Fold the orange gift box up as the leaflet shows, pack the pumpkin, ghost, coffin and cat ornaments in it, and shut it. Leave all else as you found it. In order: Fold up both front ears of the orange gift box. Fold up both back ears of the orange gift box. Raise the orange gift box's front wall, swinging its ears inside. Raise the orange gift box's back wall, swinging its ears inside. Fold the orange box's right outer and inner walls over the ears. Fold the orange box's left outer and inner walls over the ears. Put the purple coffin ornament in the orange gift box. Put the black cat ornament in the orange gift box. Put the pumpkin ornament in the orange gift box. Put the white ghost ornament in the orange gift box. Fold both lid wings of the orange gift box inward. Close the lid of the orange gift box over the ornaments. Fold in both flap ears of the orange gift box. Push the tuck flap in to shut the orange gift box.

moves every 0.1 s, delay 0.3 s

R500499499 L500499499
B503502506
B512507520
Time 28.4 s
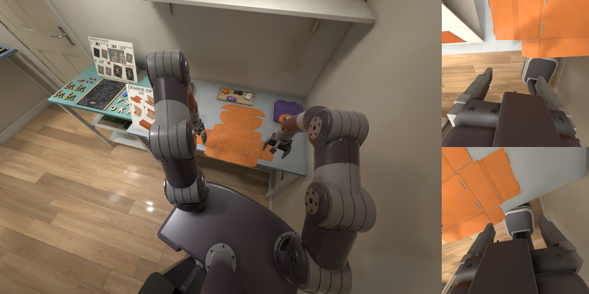C560 R570682342500600500586500449094e564572297 L466676365500600501586501449094e468558330

B522514538
B529519552
B533522558
R499500501 B532521556
B526517546
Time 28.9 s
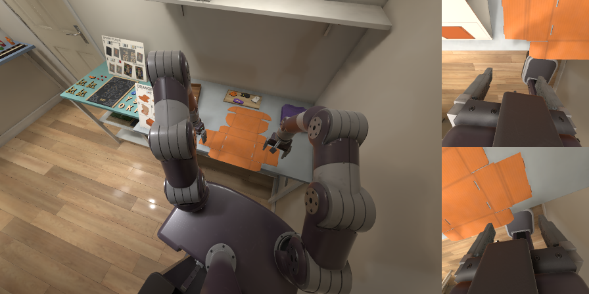C560 R570682343500600500586500449094e563572298 L465676365500600501586501449094e468558332

B516510529
hold
hold
hold
hold
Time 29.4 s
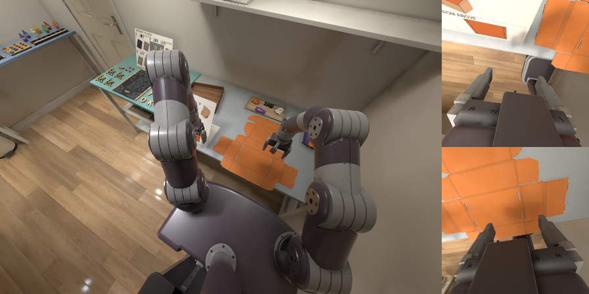C560 R570682341500600499586500449094e564571294 L466676363500600500586500449094e469558328

hold
hold
hold
hold
L501498497
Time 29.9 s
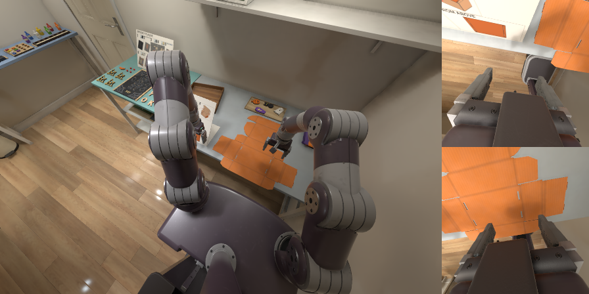C560 R570682342500600499586500449094e564572296 L466676364500600500586500449094e468558330

hold
R501504494500500500481 L505504498500500500481
R505514481498500500500 L516517494499500502500
R508522469497500500464 L527527490498500503481
R510525466497500500500 L532530489499500503500
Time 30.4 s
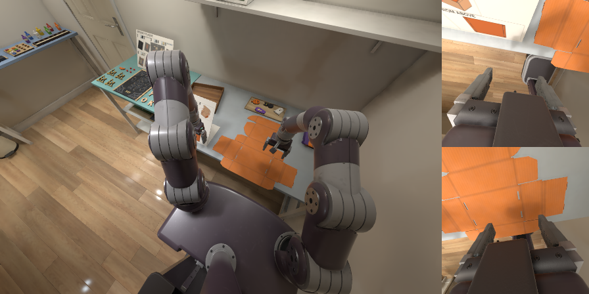C560 R570683341500600500586500449093e564572297 L467677364500600501586500449075e469559331

R510526465497499500481 L532530489499500503481
R508526465497499499500 L531531489499500503500
R508525465497500499481 L530531489499500502482
R508525465496500500500 L530531489499500502500
R509525465496500500482 L531531488499500502481
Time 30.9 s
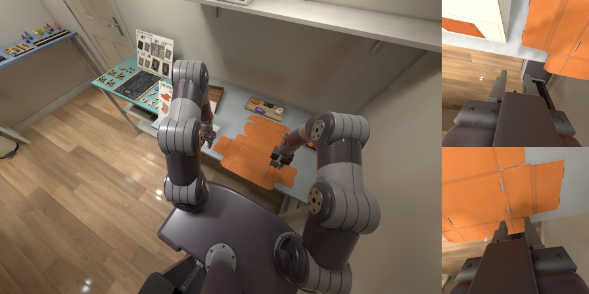C560 R574696324500600494586497450037e568577297 L482693359494600497586504450037e482570338

R509526465497500500500 L531531488499501503500
R507522471498500500500 L526526490499501502500
R503511484 L514513495
R500502494499500499500 L504503498
hold
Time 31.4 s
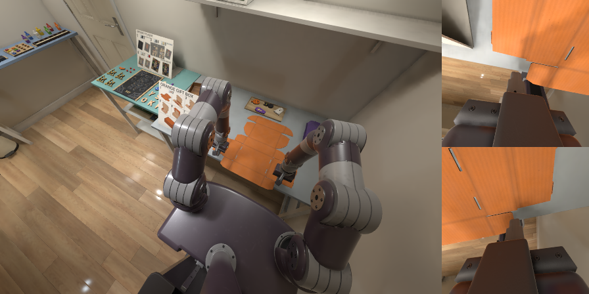C560 R578710307500599488587494450000e574585298 L497710354488599495586507449000e497586341

hold
hold
hold
hold
R501499499 L500498498
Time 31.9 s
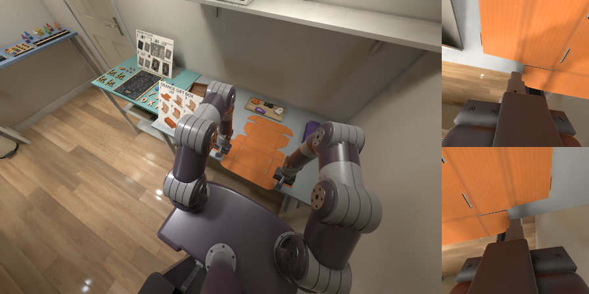C560 R579711306501599487586493450000e574586298 L499711354489599495586507449000e498587341

hold
hold
R500499499
hold
hold
R501507499 L500507500
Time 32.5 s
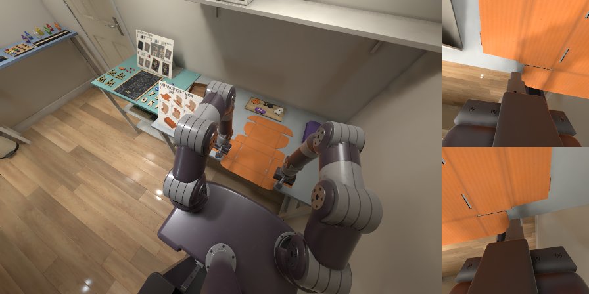C560 R579711306501599487586493450000e574586298 L499710354489599495586507449000e498586341

R502516500 L501515501500499501500
R502517500 L501516501
R500511500501500500500 L501511500
R499507499 L500507499
R500505499 L500505498
hold
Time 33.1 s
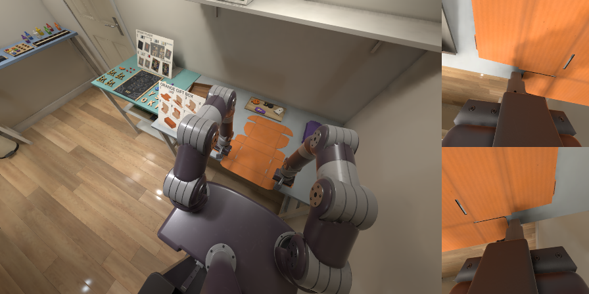C560 R579717306501599487586493450000e575592299 L499717354488599494586507450000e499592342

hold
R497502501 L503502496
R494501503 L506501494
R492501504 L506501494
R494500502 L505500495
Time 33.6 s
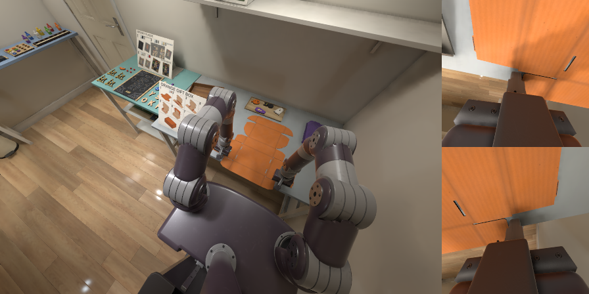C560 R580718307501599488586493450000e576592300 L500717355488599495586508450000e500593343

R496498501 L504498495
R496495501 L504495495
R496490502 L504490496
R494486503 L505486495
R493485504 L507485494
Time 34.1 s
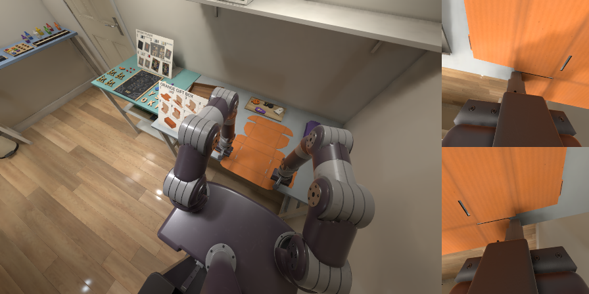C560 R578717307502599487586492450000e573592300 L501716353487599495586509450000e501592340

R492485504 L508486494
R491487505 L508488493
R492489504501500502500 L507490494499500498500
R499491501503500505500 L501491498497500495500
R506494497505500508500 L494494502496499492500
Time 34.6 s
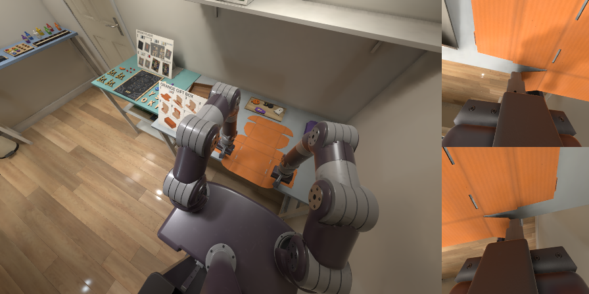C560 R576709309502599487586492450000e571585299 L503709352487599495586509450000e502585338

R511504493505501508500 L489505505496499492500
R512515491504501506500 L488516505496499493500
R507522494503500505500 L492522502497500494500
R502522497503500504500 L497521499498500495500
R500514498 L499513498
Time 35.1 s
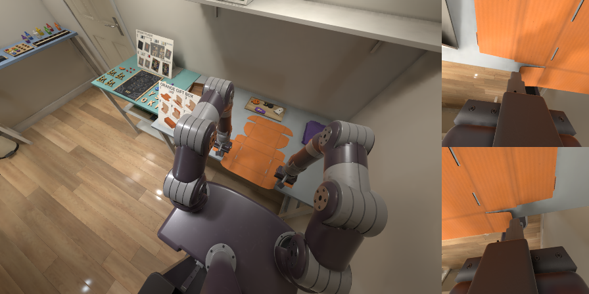C560 R579710307491599493586504449000e579585296 L500710354498599489587497451000e495586343

R500504498501500501500
L500499499
L500499499500500500500
hold
hold
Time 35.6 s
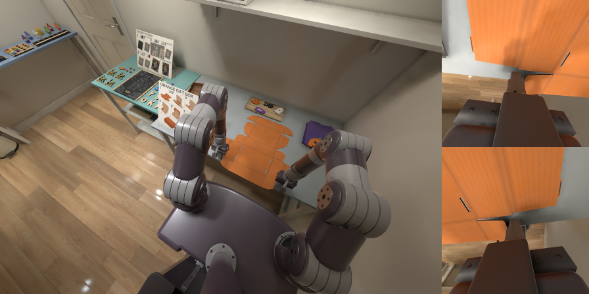C560 R579717306487599495586509449000e581591295 L499716354502599487587492451000e493592346

hold
hold
R499499499
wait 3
R496501501501500502500 L504501496499499498500
R493501503502500504500 L507500493498499496500
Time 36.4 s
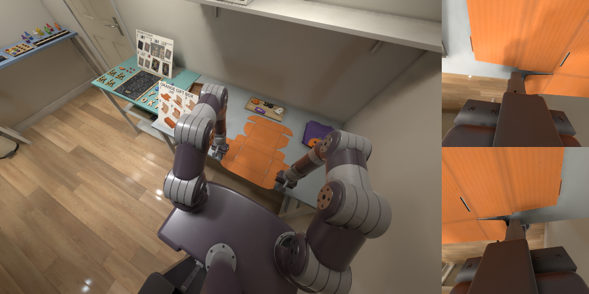C560 R579716306487599495586509449000e581591295 L499716354502599487587492451000e493592346

R492493504504501506500 L508493492496499493500
R492485504505501508500 L508485494496499491500
R490483504504501506500 L510483493497499494500
R489485505 L511485491
R486488507 L514488490
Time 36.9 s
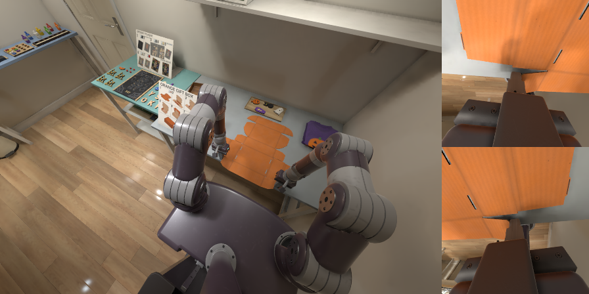C560 R576714308479598500584518449000e582590291 L502713352511598482586482453000e490590344

R483491509 L516491489
R482493510 L518493490
R481494511 L520494489
R481496511 L519496489
R482498510 L518499489
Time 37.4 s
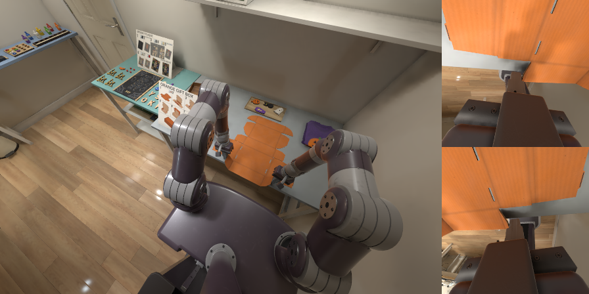C560 R569708312477597502584520449000e576585292 L509707347512597481586480453000e495585340

R482502510 L518503489
R483506510501500501500 L517507489499500499500
R485511508502500503500 L515511491498500497500
R487515507503500505500 L513514492498500495500
R489517505503501505500 L510516493497499494500
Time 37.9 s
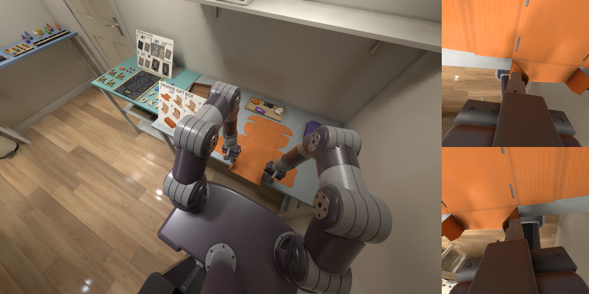C560 R559708318477597502583521449000e568586295 L519708342513597481586480454000e503585337

R492517503503501505500 L507517495497499495500
R496512501 L503512497
R499503499 L501503499
R499484499 L501484499
R501463500 L501463501500500500500
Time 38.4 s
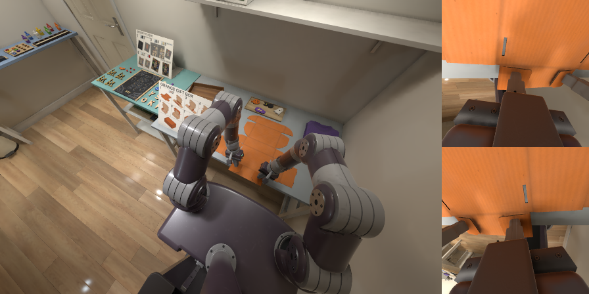C560 R555716321470595507581529449000e568595296 L524715339520595477585471455000e504594337

R510455504500500497500 L499455510503500501500
R520461507501500493500 L497461520507500503500
R534476515501500488500 L495476536511500505500
R546490521501500484500 L495490550514500507500
R551497524502500482500 L495498557515500508500
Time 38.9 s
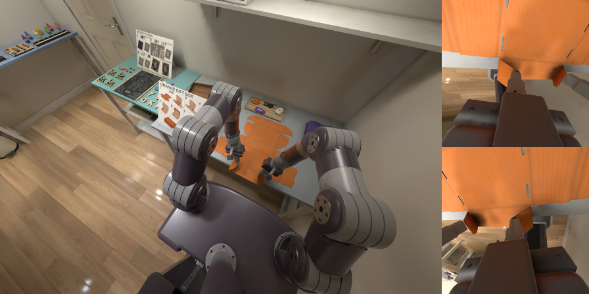C560 R559700323474596507582526449000e568580292 L524700344519597482585475454000e502579334

R552499525503500482500 L494499557516500507500
R551501524503501483500 L494501555516500507500
R548505523502501485500 L496505553515499506500
R543515524502501489500 L499515549511499504500
R537526525501500493500 L502526544507500503500
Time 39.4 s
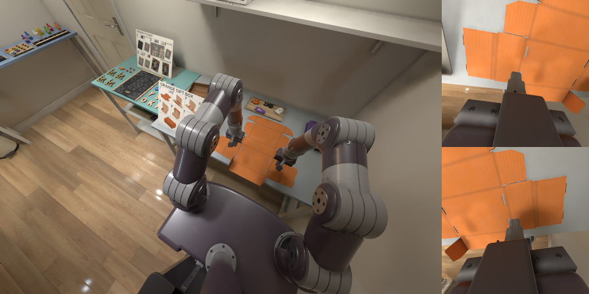C560 R584698335503599510586503449000e573580296 L522698371507599507587498450000e502579338

R532533524501500496500 L504533540
R528534522 L505534534
R517525513 L503525520
R507515503 L500515507
R501508498 L498508501
